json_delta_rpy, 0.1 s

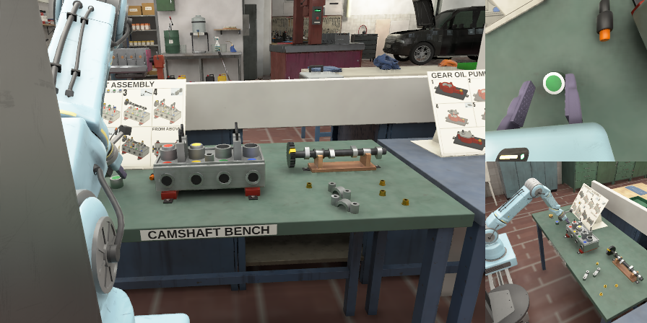R 708 125 40, 60 -15 -79, -26 -97 -1, 47. Base. Camera -208 -170 395, 94 -4 -34, -5 -100 -2

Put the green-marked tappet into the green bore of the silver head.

{"arm": {"position": {"x": 0.3, "y": 0.2, "z": -0.6}}}
